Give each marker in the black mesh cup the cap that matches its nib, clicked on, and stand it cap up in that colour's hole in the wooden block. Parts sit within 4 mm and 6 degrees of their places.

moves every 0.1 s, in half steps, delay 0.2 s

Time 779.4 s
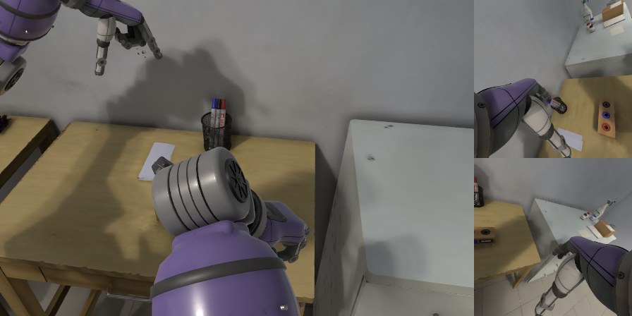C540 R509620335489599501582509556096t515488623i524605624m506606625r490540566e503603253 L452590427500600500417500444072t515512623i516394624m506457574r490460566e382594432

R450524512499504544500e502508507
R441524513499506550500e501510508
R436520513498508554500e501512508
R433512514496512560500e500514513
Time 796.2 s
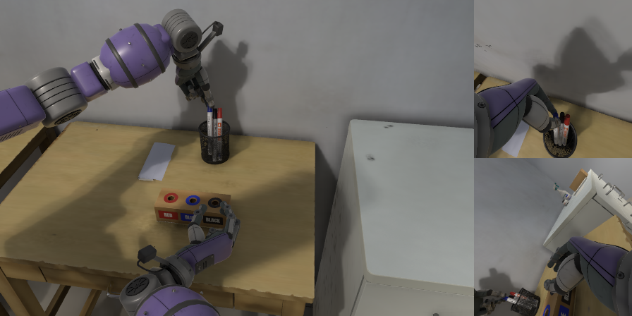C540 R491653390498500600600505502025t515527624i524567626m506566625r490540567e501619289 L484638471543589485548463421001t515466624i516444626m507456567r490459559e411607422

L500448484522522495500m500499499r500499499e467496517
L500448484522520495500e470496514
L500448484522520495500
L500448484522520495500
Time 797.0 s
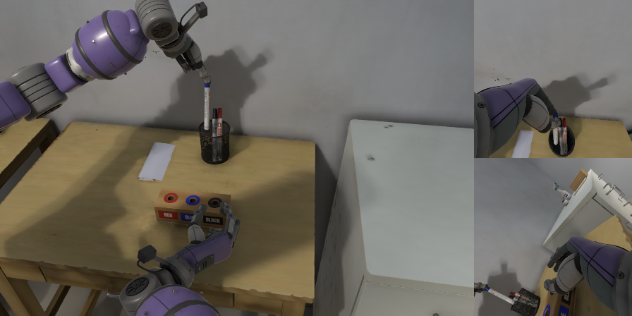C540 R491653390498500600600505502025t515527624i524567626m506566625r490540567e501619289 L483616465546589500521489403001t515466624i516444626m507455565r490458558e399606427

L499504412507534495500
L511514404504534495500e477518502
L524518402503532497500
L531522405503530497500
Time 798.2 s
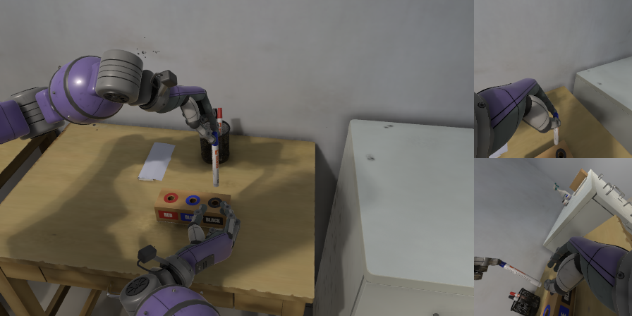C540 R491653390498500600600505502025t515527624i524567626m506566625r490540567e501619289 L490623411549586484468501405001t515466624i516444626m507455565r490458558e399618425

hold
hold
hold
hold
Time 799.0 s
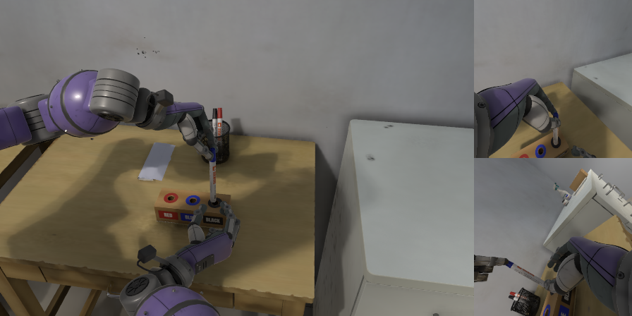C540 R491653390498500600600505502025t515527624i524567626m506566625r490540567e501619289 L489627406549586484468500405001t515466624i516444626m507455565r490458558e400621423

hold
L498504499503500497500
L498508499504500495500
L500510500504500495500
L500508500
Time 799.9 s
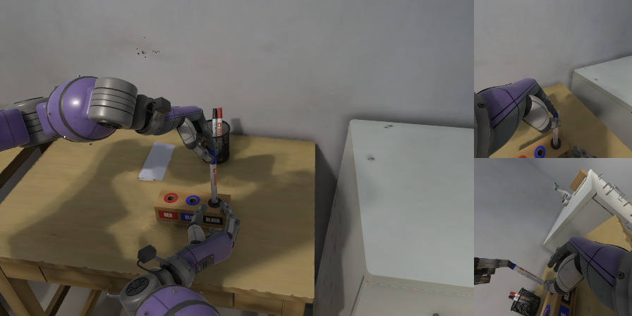C540 R491653390498500600600505502025t515527624i524567626m506566625r490540567e501619289 L489629406551585486468503405001t515466624i516444626m507455565r490458558e398622423

L500508500
hold
hold
hold
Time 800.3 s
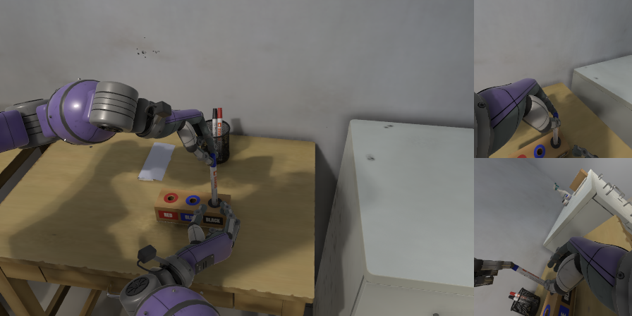C540 R491653390498500600600505502025t515527624i524567626m506566625r490540567e501619289 L489630406551585486468503405001t515466624i516444626m507455565r490458558e397623423

hold
L500514500
L500526500
L500534500
L500532500
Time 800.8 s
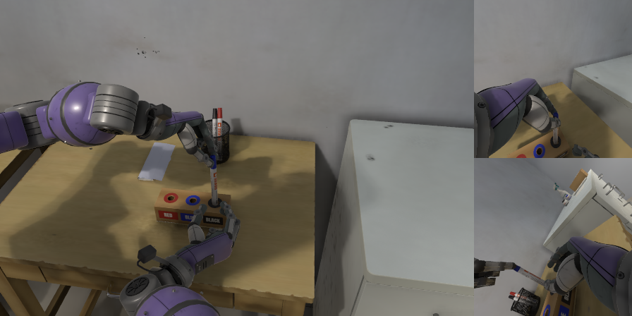C540 R491653390498500600600505502025t515527624i524567626m506566625r490540567e501619289 L489633406551585486468503405001t515466624i516444626m507455565r490458558e397625423

L500528500
L499520502
L500512500
hold
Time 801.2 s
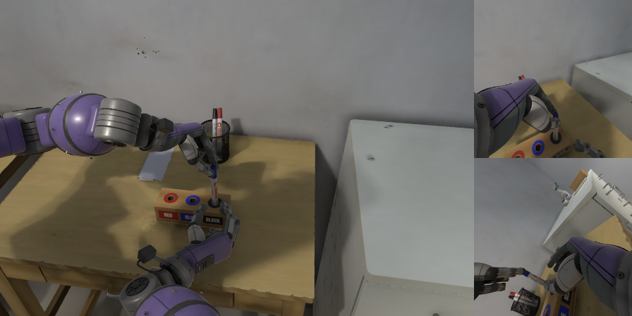C540 R491653390498500600600505502025t515527624i524567626m506566625r490540567e501619289 L489638406551585486468503405001t515466624i516444626m507455565r490458558e395627422

L500500500
hold
Lt501494499i501506498
Lt500498499i500502499
Lt500501500i500499500
Lt500501500i500499500
Lt500502500i500498500
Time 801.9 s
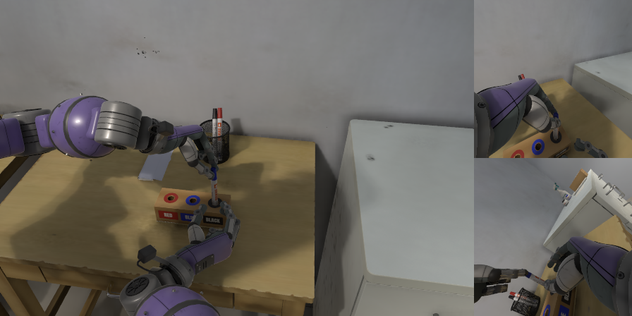C540 R491653390498500600600505502025t515527624i524567626m506566625r490540567e501619289 L489639406551585486468503405003t515467625i516443626m507455565r490458558e394628422

Lt500502500i500497500
Lt500506500i499493500m500500501r500500501
Lt500507500i499490500m500499503r500501504
Lt500504500i499493500m500501507r500501505
Lr500501505
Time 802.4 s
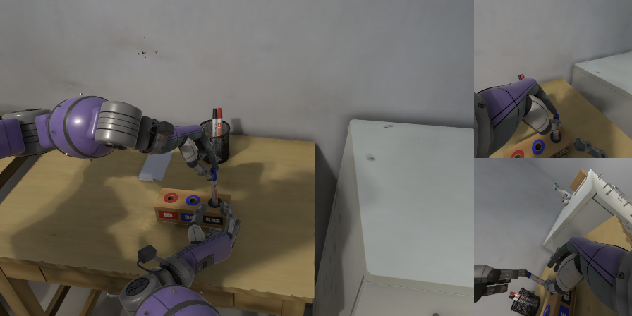C540 R491653390498500600600505502025t515527624i524567626m506566625r490540567e501619289 L489639406551585486468503405011t515472625i515437626m507455566r490458559e394628422

Lr500501504
Li500500499m499500502r500501503
Lm499500502
Lr500500501
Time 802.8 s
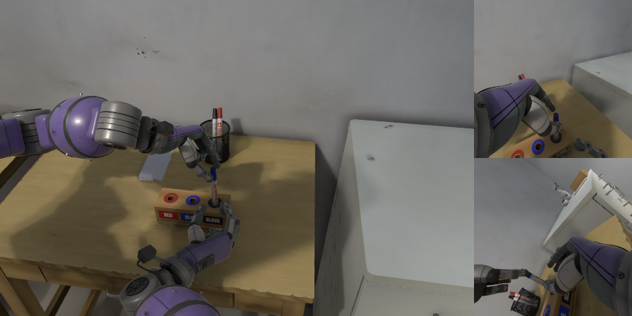C540 R491653390498500600600505502025t515527624i524567626m506566625r490540567e501619289 L489639406551585486468503405014t515474625i515433626m506456573r490460565e394628422

Lm500500501
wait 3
L500496500
L494476500e501482508
L489458506
L483456533494494498500
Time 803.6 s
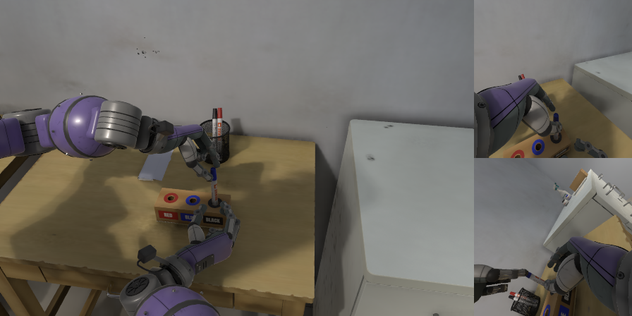C540 R491653390498500600600505502025t515527624i524567626m506566625r490540567e501619289 L489639406551585486468503405014t515474625i515433625m506456574r490460566e394628422

L480470560485486493500
L478490584478480489500
L475504597474478488500
L472510603474476488500e437494512
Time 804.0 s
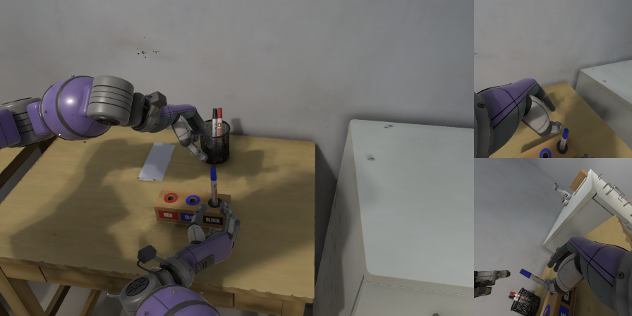C540 R491653390498500600600505502025t515527624i524567626m506566625r490540567e501619289 L485631417557581483477496403014t515474625i515433625m506456574r490460566e388624425

L472512603474474488500e445492508
L474512604472474487500e451494505
L473512598474476488500
L471514601474476488500
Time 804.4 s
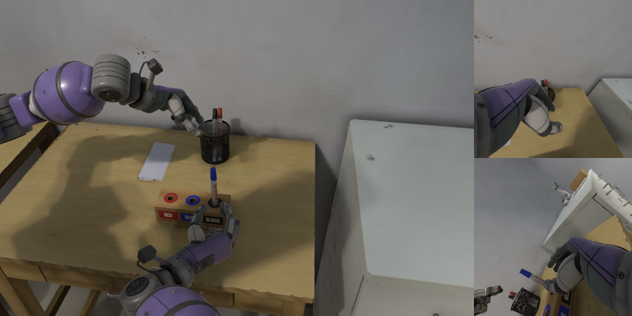C540 R491653390498500600600505502025t515527624i524567626m506566625r490540567e501619289 L480633438567571478493477403014t515474625i515433625m506456574r490460566e376623427

L474512601474474488500
L472514603474474488500
L476514598474476488500
L486518590475478489500
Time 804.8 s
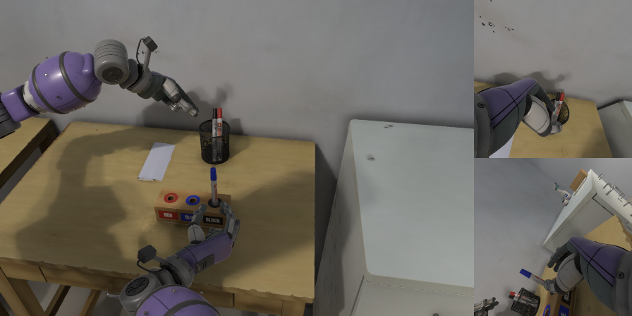C540 R491653390498500600600505502025t515527624i524567626m506566625r490540567e501619289 L475635460577560478507458409014t515474625i515433625m506456574r490460566e372622427

L500522577479480490500
L519526540488486495500
L530522508496494499500
L524514494
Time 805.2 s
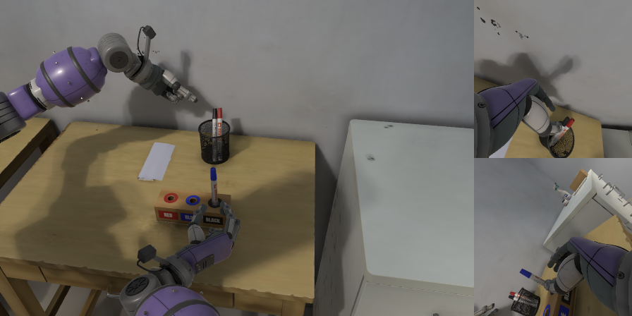C540 R491653390498500600600505502025t515527624i524567626m506566625r490540567e501619289 L474639475583552480515445418014t515474625i515433625m506456574r490460566e374623427

hold
hold
hold
hold
L511510499501504493500
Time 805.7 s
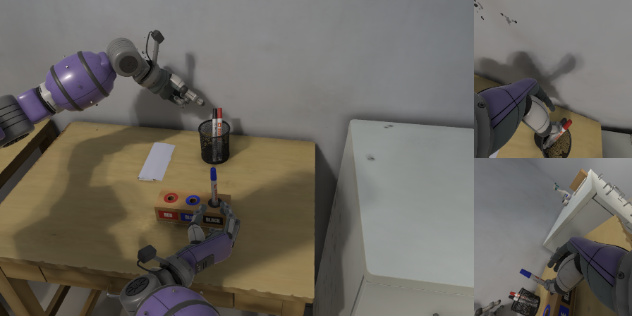C540 R491653390498500600600505502025t515527624i524567626m506566625r490540567e501619289 L478641474583552480516444418014t515474625i515433625m506456574r490460566e379624426

L524520497502506489500e504510495
L530524496501506490500
L528518495501504493500t500496500i500502500
L526516494t500494500i500504500
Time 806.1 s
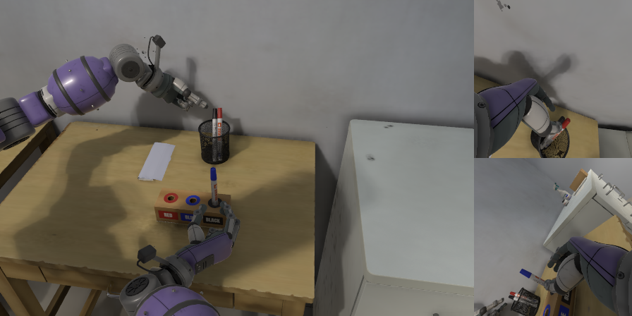C540 R491653390498500600600505502025t515527624i524567626m506566625r490540567e501619289 L481644474585548478511444418014t515474625i515433625m506456574r490460566e379625426

L522514493t500494500
L515508495t500494500i500504500
Lt500495500i500504500
Lt500495500i500504500
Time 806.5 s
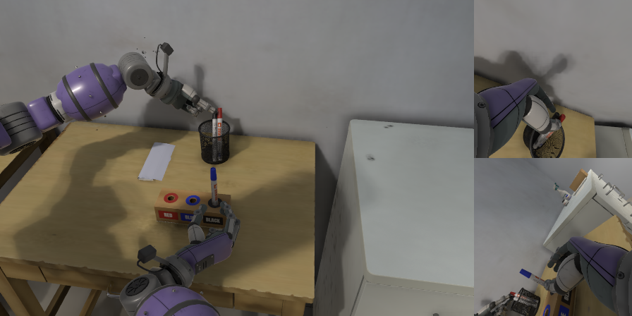C540 R491653390498500600600505502025t515527624i524567626m506566625r490540567e501619289 L486647473586546477508444417007t515468625i515436625m506456574r490460566e383627424

Lt500495500i500505500
Li501505500
Lt500497499i500502500
Lt501492497i501506498m500500498r500500498
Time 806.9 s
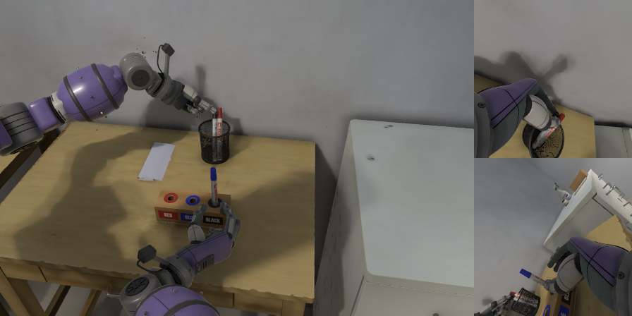C540 R491653390498500600600505502025t515527624i524567626m506566625r490540567e501619289 L486647472586546478508444417001t515464625i516440626m506456574r490460566e383627424

Lm500500497r500500497
Lt500490497i501508497m500500497
Lt500491498i501508498m500500497r500500497
L500494500m500500497r500500497
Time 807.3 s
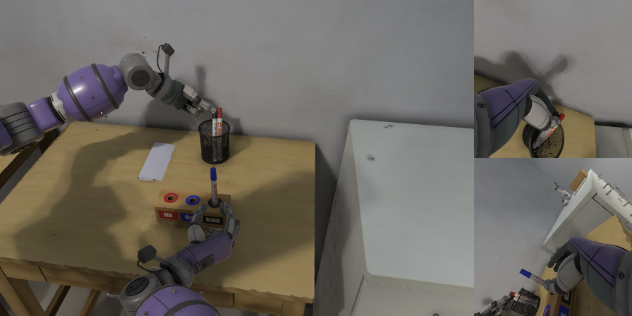C540 R491653390498500600600505502025t515527624i524567626m506566625r490540567e501619289 L486647472586546478508444417000t515463625i516441626m506456572r490460563e383627424

L500480500503502500500m500500497
L501466498508506499500m500500497r500499497
L502458494516512500500
L502452491521516500500t502492497m500500497
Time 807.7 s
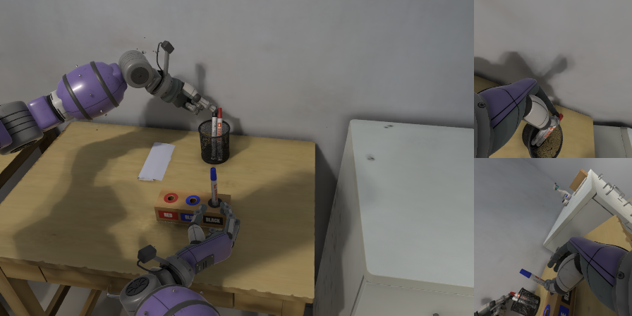C540 R491653390498500600600505502025t515527624i524567626m506566625r490540567e501619289 L486643472585547477507446416000t514463625i516441626m506456568r490460560e383626425

L502450489523518498500
L502448489524520497500
L503446487524520497500
L502446489524518500500
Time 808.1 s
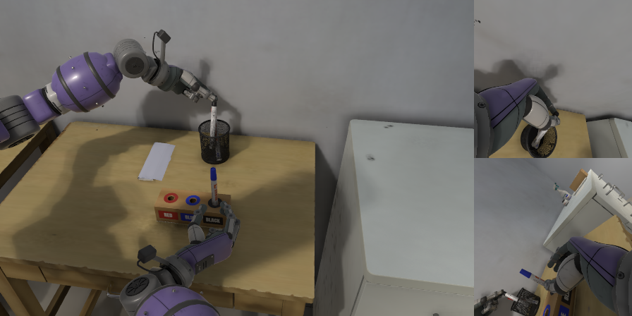C540 R491653390498500600600505502025t515527624i524567626m506566625r490540567e501619289 L487634470583549475497458409000t515463625i516441626m506456566r490459559e382624426

L503446487524518500500
L503448487524520500500
L503448487524520497500e495478509
L501454477521522497500
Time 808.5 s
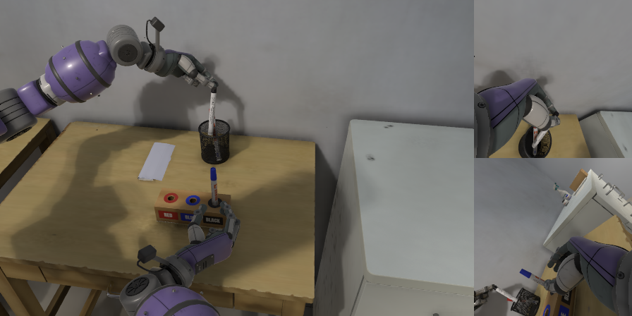C540 R491653390498500600600505502025t515527624i524567626m506566625r490540567e501619289 L487622467579554472482477404000t515463625i516441626m506456565r490459559e381620428

L495466451517524496500
L487484426514528496500
L476500411511530496500
L465508406508530497500
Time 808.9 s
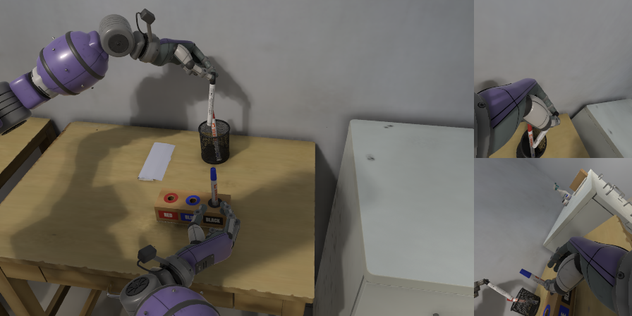C540 R491653390498500600600505502025t515527624i524567626m506566625r490540567e501619289 L486615460576556468468490406000t515463625i516441626m506456565r490459559e378618429

L452516409505526497500
L445520413504524495500e414488492
L444524415503524497500e413476491
L448522413504520498500
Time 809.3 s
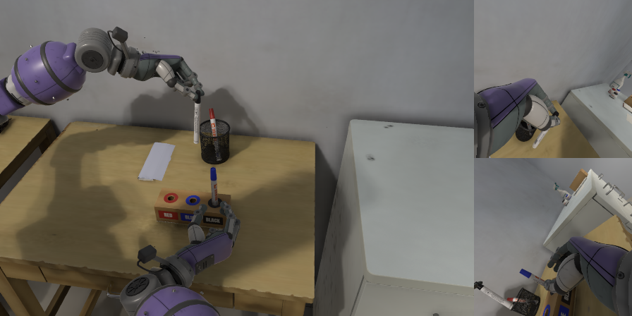C540 R491653390498500600600505502025t515527624i524567626m506566625r490540567e501619289 L478617440570557457450497413000t515463624i516441626m506456565r490459559e365619428

L455520411504516498500
L465520412501512498500
L477518417
L486518433
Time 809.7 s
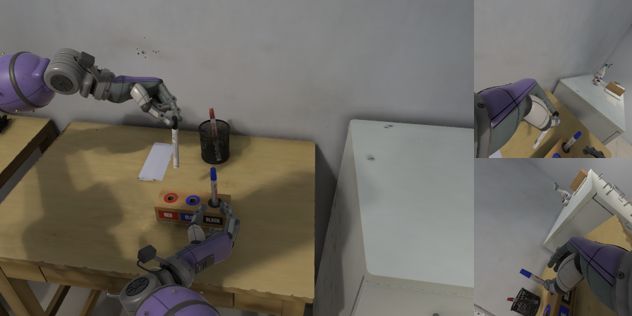C540 R491653390498500600600505502025t515527624i524567626m506566625r490540567e501619289 L468621422565557450439501421000t515463624i516441626m506456565r490459559e349614426

L494524458
L499524480
L501514493
hold
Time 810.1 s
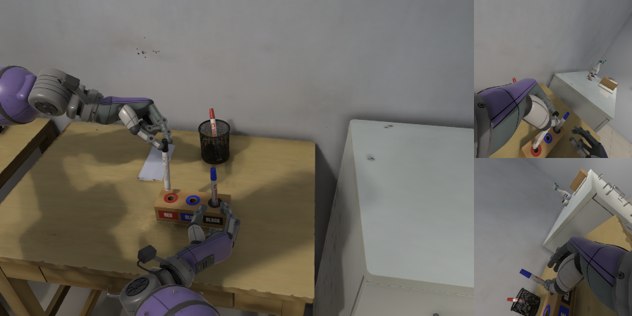C540 R491653390498500600600505502025t515527624i524567626m506566625r490540567e501619289 L465626410565557449438500421000t515463624i516441626m506456565r490459559e345614424

hold
L499500502
hold
hold
hold
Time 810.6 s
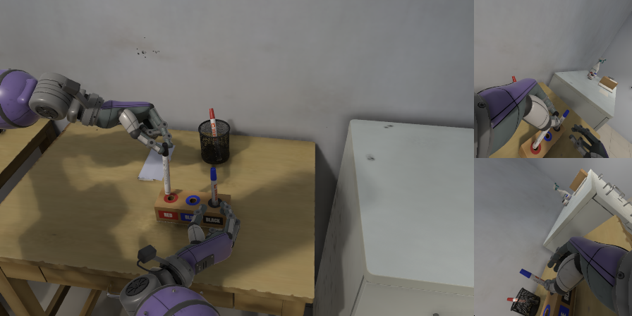C540 R491653390498500600600505502025t515527624i524567626m506566625r490540567e501619289 L465627410565557449438500422000t515463624i516441626m506456565r490459559e345614424

L499504502500500497500
L497510500498500493500
L497512500495500490500
L496510499497502492500
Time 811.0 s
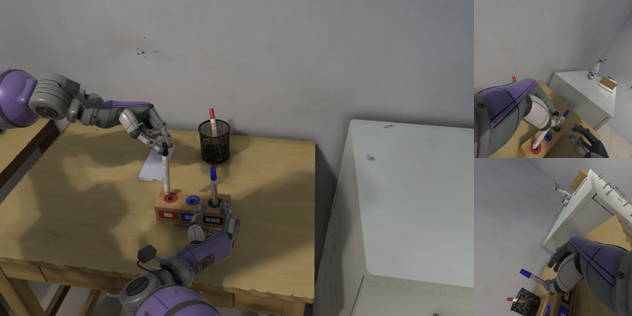C540 R491653390498500600600505502025t515527624i524567626m506566625r490540567e501619289 L465627410565556449438500422000t515463624i516441626m506456565r490459559e344614424

L497508500
L499506502500500497500
L500508500
L500512500
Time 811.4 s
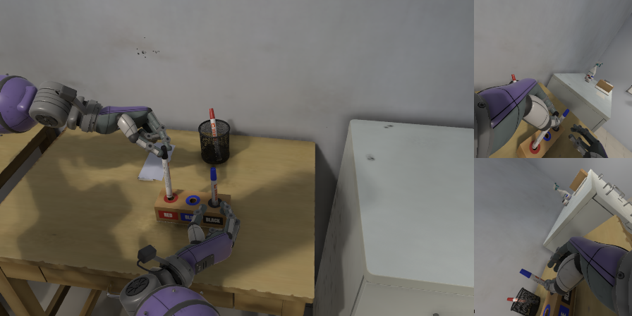C540 R491653390498500600600505502025t515527624i524567626m506566625r490540567e501619289 L464629410567552447437502422000t515463624i516441626m506456565r490459559e342614423

L500510500
L500506500
Lt499493498i501509497r500499499
hold
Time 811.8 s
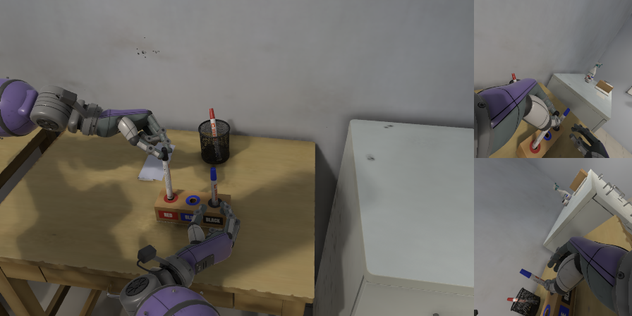C540 R491653390498500600600505502025t515527624i524567626m506566625r490540567e501619289 L464630410568551447438503422000t516463625i516441626m506456565r490459559e342615422

hold
L500494500
L500484500
L500486500
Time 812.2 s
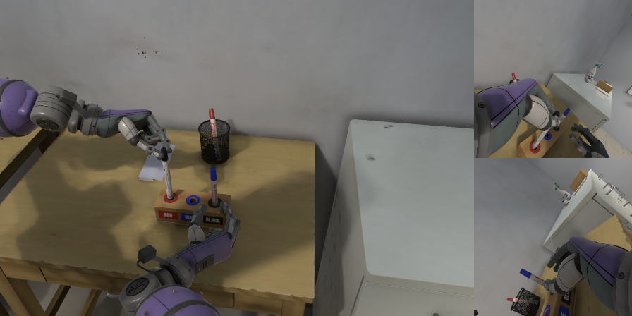C540 R491653390498500600600505502025t515527624i524567626m506566625r490540567e501619289 L464630410568551447438503422000t515463625i516442626m506456565r490458558e342614422

hold
hold
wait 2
L502500501496500502500
L502500501493500502500
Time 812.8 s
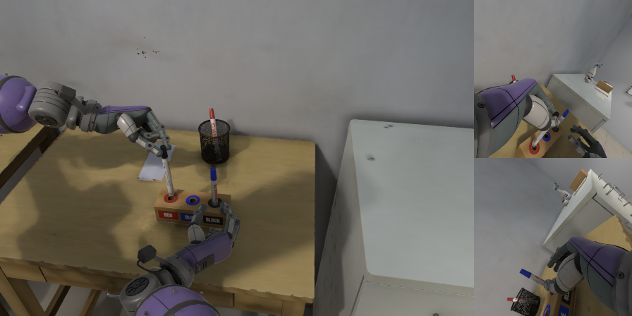C540 R491653390498500600600505502025t515527624i524567626m506566625r490540567e501619289 L464628410568551447438502422000t515463625i516442626m506456565r490458558e342613423

L502500501493500502500
L502504501496500502500
L500506500t502492498
L500506500
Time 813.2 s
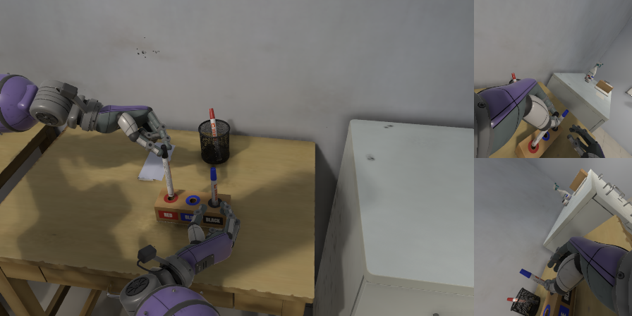C540 R491653390498500600600505502025t515527624i524567626m506566625r490540567e501619289 L465628410567550445438499422000t515463625i516442626m506456565r490458558e342614423

L500508500
L500512500
hold
hold
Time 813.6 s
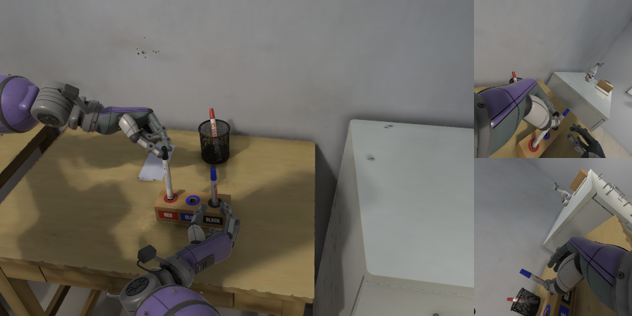C540 R491653390498500600600505502025t515527624i524567626m506566625r490540567e501619289 L465630410567550445438498422000t515464625i516442626m506456565r490458558e342614423

L500500500
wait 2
L500514500
L500526500
L500534500
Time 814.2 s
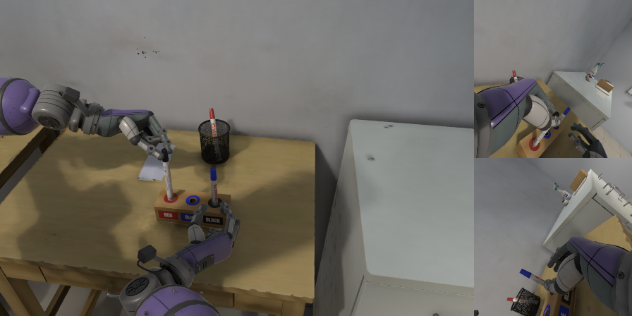C540 R491653390498500600600505502025t515527624i524567626m506566625r490540567e501619289 L465631410567550445438498422000t515464625i516442626m506456565r490458558e342615422

L500532500
L500528500
L500522500
L500510500
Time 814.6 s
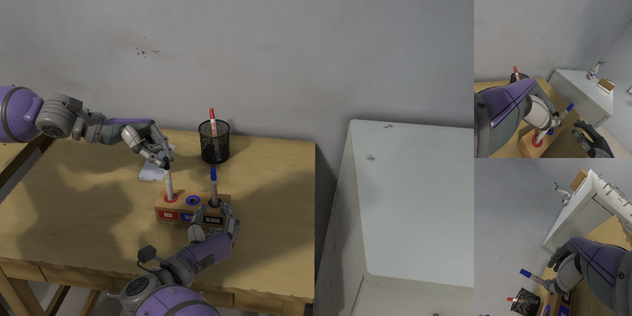C540 R491653390498500600600505502025t515527624i524567626m506566625r490540567e501619289 L465638410567550445438498422000t515464625i516442626m506456565r490458558e342618421

hold
hold
Lt500494498i501506498
Lt500498499i500502499
Lt500501500i500499500
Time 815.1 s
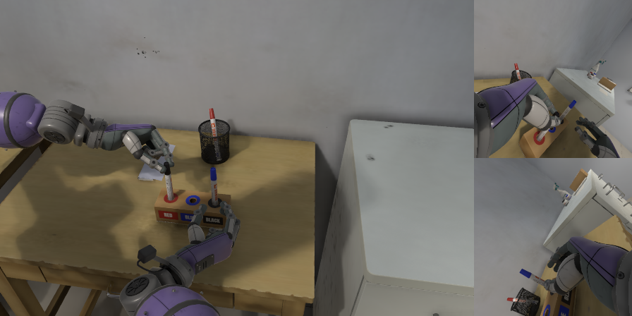C540 R491653390498500600600505502025t515527624i524567626m506566625r490540567e501619289 L465640410567550445438498422000t515464625i516442626m506456565r490458558e342619421

Lt500501500i500499500
Lt501502500i500498500
Lt500502500i499497500
Lt500506500i499494500m500500501r500500501
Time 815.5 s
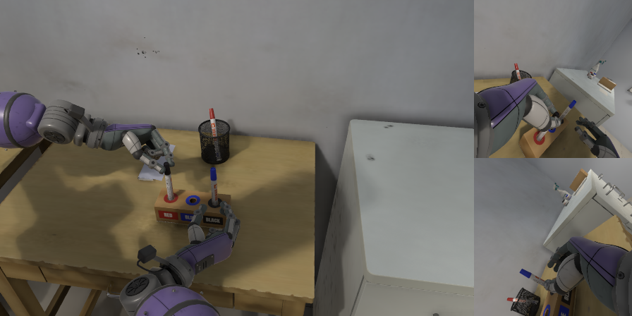C540 R491653390498500600600505502025t515527624i524567626m506566625r490540567e501619289 L465640410567550445438498422003t515466625i516440626m506456565r490458558e342619421

Lt500508500i500493500m500502503r500501504
Li500495500m500502504r500501505
Lt500503500i500498500m500502504r500501505
Lm500500502r500501504
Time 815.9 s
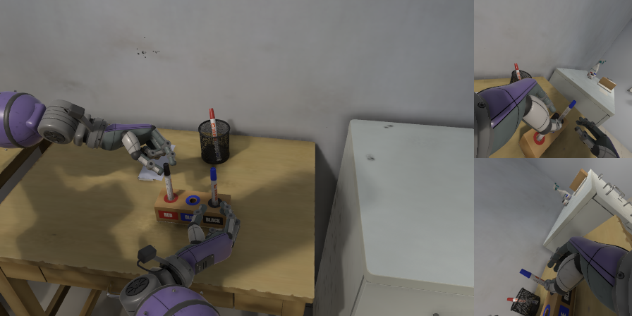C540 R491653390498500600600505502025t515527624i524567626m506566625r490540567e501619289 L465640410567550445438498422011t515472625i515434626m506457567r490459560e342619421

Lm500500502r500501503
Lm500500502
Lm500500502r500500501
Lm500499502
hold
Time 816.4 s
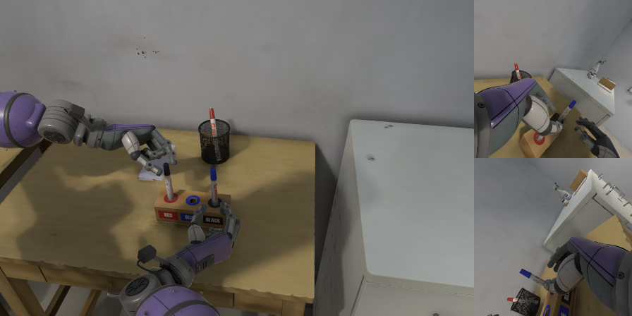C540 R491653390498500600600505502025t515527624i524567626m506566625r490540567e501619289 L465640410567550445438498422013t515473625i515433626m506458572r490460565e342619421

L499498502
L493480505m500499502
L487464512499498502500
L492458525495492506500e495454512
L501466535492484512500
